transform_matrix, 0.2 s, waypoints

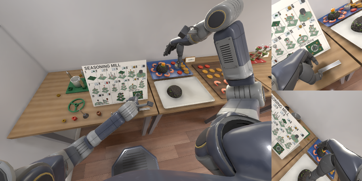R 504 -280 340, 0 0 -100, 97 25 0, 96, tips 15 -12 123, 21 106 124, 4 106 125, -13 107 122, -28 104 102. L 397 -78 58, -1 -24 -97, -100 3 0, 15, tips 15 -26 124, 15 -68 125, 6 -44 74, -10 -40 66, -22 -39 60. Base. Camera 108 -15 621, 61 -10 -79, -17 -99 0
right matrix: -0.248 0.969 -0.003 0.504 0.969 0.248 -0.001 -0.280 0.000 -0.003 -1.000 0.340; gripper: 0.096; thumb: 0.015 -0.012 0.123; index: 0.021 0.106 0.124; middle: 0.004 0.106 0.125; ring: -0.013 0.107 0.122; little: -0.028 0.104 0.102
left matrix: -0.034 -0.999 -0.007 0.397 -0.970 0.034 -0.239 -0.078 0.239 -0.001 -0.971 0.058; gripper: 0.015; thumb: 0.015 -0.026 0.124; index: 0.015 -0.068 0.125; middle: 0.006 -0.044 0.074; ring: -0.010 -0.040 0.066; little: -0.022 -0.039 0.060
base: 0.000 0.000 0.000

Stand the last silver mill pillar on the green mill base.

right matrix: -0.250 0.968 0.008 0.503 0.968 0.250 -0.003 -0.279 -0.005 0.007 -1.000 0.341
left matrix: -0.034 -0.999 -0.009 0.398 -0.969 0.035 -0.244 -0.082 0.244 0.000 -0.970 0.055; gripper: 0.016; thumb: 0.015 -0.025 0.124; middle: 0.006 -0.044 0.073; ring: -0.010 -0.040 0.065
